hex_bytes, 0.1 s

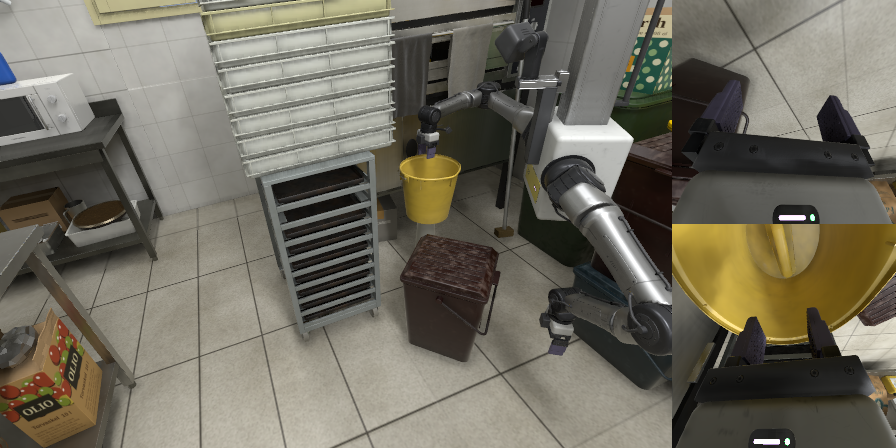R 349 639 1477, -4 100 -1, 42 1 -91, 52. L 603 988 714, 0 100 0, -28 0 -96, 94. Base. Camera 1371, -6 55 83, 99 10 0

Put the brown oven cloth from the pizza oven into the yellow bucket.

7EE7F16F98137968BA405800800800800800800000800800800
